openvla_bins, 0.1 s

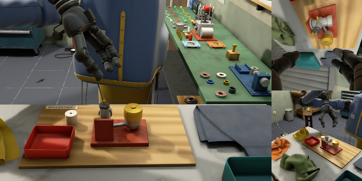R -86 -63 774, 50 85 14, 28 -31 91, 81, tips 0 -53 177, 15 50 178, -15 50 178. Camera 563, 3 -87 -49

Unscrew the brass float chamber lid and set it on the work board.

134 131 130 148 152 144 133 128 128 128 128 128 128 128 128 128
